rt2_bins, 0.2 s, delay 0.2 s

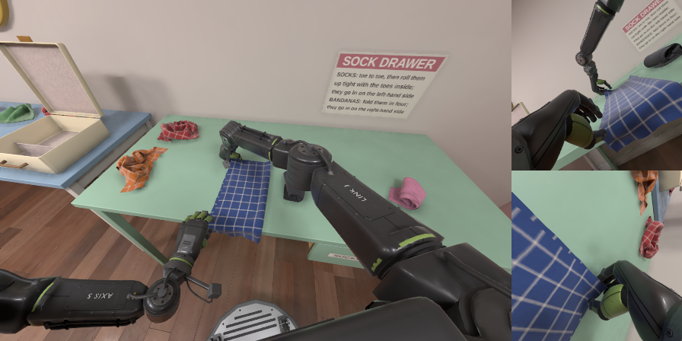R 692 -55 211, 27 -53 -81, 49 79 -36, 18, tips 15 30 124, 21 63 125, 4 63 125, -12 63 121, -27 65 109. L 392 75 211, 63 -23 -74, -69 26 -67, 21, tips 15 -28 125, 21 -64 126, 4 -64 126, -12 -64 122, -27 -66 109. Base. Head -12 45. Camera 103 -16 730, 69 -15 -71, -21 -98 0

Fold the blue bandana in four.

0 130 135 130 141 121 136 194 128 128 128 128 129 128 128 129 127 128 129 128 128 129 128 119 133 128 125 122 125 173 128 130 128 128 126 128 128 126 128 128 126 128 128 125 128 128 128 128 128 128
